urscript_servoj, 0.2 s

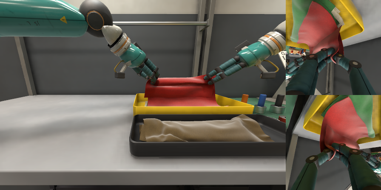R joints 88 96 -70 109 -57 31 59, 573 -251 112, 51 60 -62, -76 65 1, 0, tips 0 -2 145, 12 4 147, -12 4 147. L joints 97 54 -64 109 -119 48 124, 580 -35 112, 50 -61 -62, 78 63 1, 0, tips 0 3 146, 12 -4 147, -12 -5 147. Torso joints 413. Base. Head 0 13. Camera 193 0 136, 98 0 -22, 0 -100 0
servoj([1.5365, 1.6779, -1.2199, 1.8977, -1.0006, 0.5370, 1.0266]) # right
rq_move(255) # right
set_thumb([0.000, -0.002, 0.145]) # right
set_index([0.012, 0.004, 0.147]) # right
set_middle([-0.012, 0.004, 0.147]) # right
servoj([1.6916, 0.9492, -1.1253, 1.9074, -2.0721, 0.8344, 2.1683]) # left
rq_move(255) # left
set_thumb([0.000, 0.003, 0.146]) # left
set_index([0.012, -0.004, 0.147]) # left
set_middle([-0.012, -0.005, 0.147]) # left
set_torso([0.413])
set_base([0.000, 0.000, 0.0000])
set_head([0.0012, 0.2190])

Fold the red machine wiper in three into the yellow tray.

servoj([1.5341, 1.6790, -1.2198, 1.9002, -1.0026, 0.5240, 1.0294]) # right
set_thumb([0.000, 0.017, 0.134]) # right
set_index([0.012, -0.012, 0.139]) # right
set_middle([-0.012, -0.013, 0.138]) # right
servoj([1.6910, 0.9512, -1.1229, 1.9073, -2.0702, 0.8313, 2.1647]) # left
set_thumb([0.000, -0.017, 0.134]) # left
set_index([0.012, 0.012, 0.139]) # left
set_middle([-0.012, 0.012, 0.139]) # left
set_head([0.0012, 0.2214])
